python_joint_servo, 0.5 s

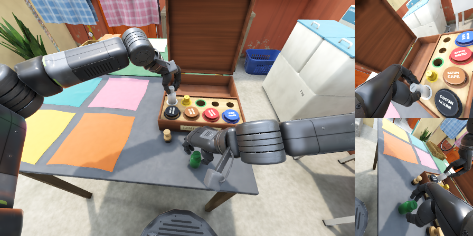R joints 102 41 -96 141 58 -63 59, 337 -33 872, 0 0 -100, 65 76 0, 38, tips 15 20 124, 24 73 125, 6 73 125, -10 40 66, -22 39 60. L joints 103 34 -88 92 77 -61 27, 588 72 932, 2 1 -100, -82 58 -1, 17, tips 15 -28 124, 24 -60 126, 6 -61 126, -10 -43 56, -22 -42 51. Torso joints 201. Base. Head 5 42. Camera 144 7 1281, 64 6 -77, 9 -100 -1
right.servo_j([1.780, 0.718, -1.674, 2.458, 1.017, -1.106, 1.026])
right.gripper.move(0.038)
right.move_thumb(0.015, 0.020, 0.124)
right.move_index(0.024, 0.073, 0.125)
right.move_middle(0.006, 0.073, 0.125)
right.move_ring(-0.010, 0.040, 0.066)
right.move_little(-0.022, 0.039, 0.060)
left.servo_j([1.798, 0.593, -1.536, 1.614, 1.345, -1.058, 0.469])
left.gripper.move(0.017)
left.move_thumb(0.015, -0.028, 0.124)
left.move_index(0.024, -0.060, 0.126)
left.move_middle(0.006, -0.061, 0.126)
left.move_ring(-0.010, -0.043, 0.056)
left.move_little(-0.022, -0.042, 0.051)
torso.move(0.201)
base.move(0.000, 0.000, 0.000)
head.move(0.086, 0.735)

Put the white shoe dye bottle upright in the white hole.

right.move_thumb(0.015, 0.019, 0.124)
right.move_little(-0.021, 0.039, 0.060)
left.servo_j([1.782, 0.595, -1.542, 1.620, 1.325, -1.046, 0.477])
left.gripper.move(0.002)
left.move_thumb(0.016, -0.043, 0.120)
left.move_index(0.023, -0.053, 0.123)
left.move_middle(0.006, -0.054, 0.123)
left.move_little(-0.021, -0.041, 0.051)
